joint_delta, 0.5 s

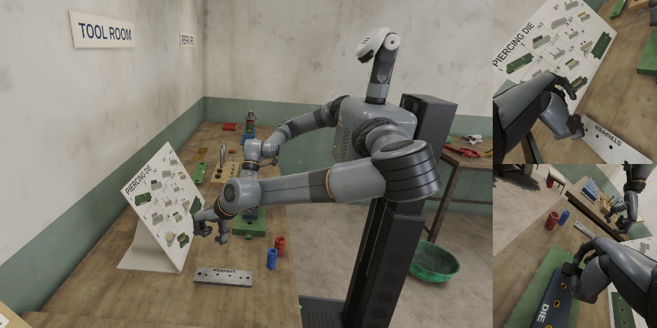R joints 45 45 -64 121 64 -56 -8, 427 41 77, 0 0 -100, 8 100 0, 8, tips 17 29 107, 25 62 109, 6 45 64, -13 42 57. L joints 47 97 -72 125 66 -26 26, 520 300 112, 0 0 -100, -88 48 0, 18, tips 17 -23 107, 26 -70 109, 6 -44 75, -13 -40 66. Torso joints 686. Base. Camera 385 976 633, 7 -92 -38, -99 -10 6

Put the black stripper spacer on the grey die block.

R481503503507465513539492t501504498i500494497m500500500r500500500 L500500500500500500500499t500501500i500501500m500500500r500500500 B500500500
